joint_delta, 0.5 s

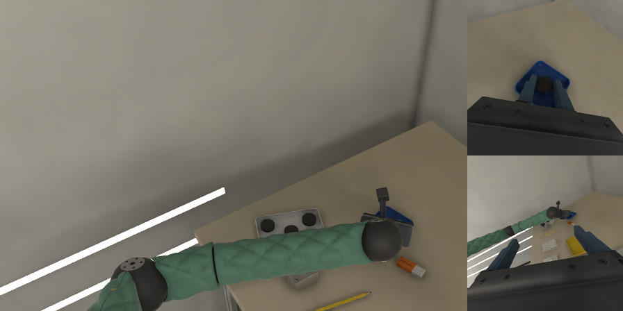R joints 53 48 -39 109 -63 47 -24, 783 -126 288, 21 96 -16, 93 -25 -26, 110. L joints 62 39 -63 81 -160 73 70, 1045 364 23, 69 37 -62, 47 -88 0, 34. Torso joints 573. Camera 268 -136 1102, 42 60 -68, 77 -64 -9

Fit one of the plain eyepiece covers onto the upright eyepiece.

L502501501501502502498512
